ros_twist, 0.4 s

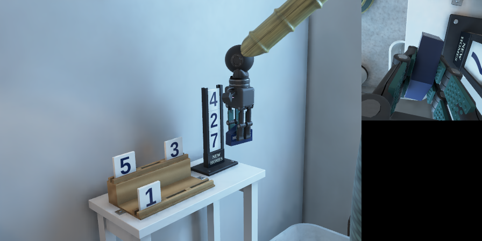R 633 -416 132, 1 1 -100, 94 -33 1, 25. Camera 80 596 459, 60 -77 -24, -80 -60 -5

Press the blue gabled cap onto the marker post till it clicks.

twist: {linear: {x: 0.046, y: -0.009, z: 0.237}, angular: {x: 0.00, y: 0.01, z: 0.16}}
gripper: {position: 0.000}
